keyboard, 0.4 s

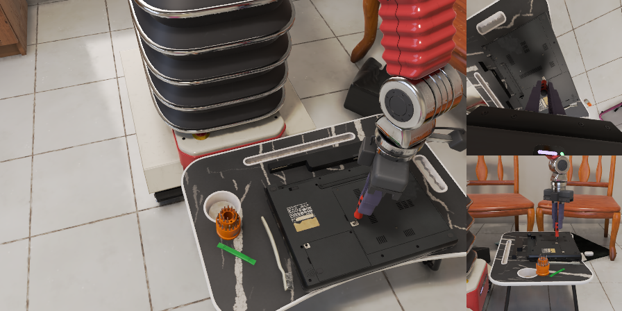R 242 645 382, 0 100 -1, -29 -1 -96, 16. Camera 1023, -1 79 61, 100 1 0

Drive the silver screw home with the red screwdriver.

> a2 s2 e42 x10
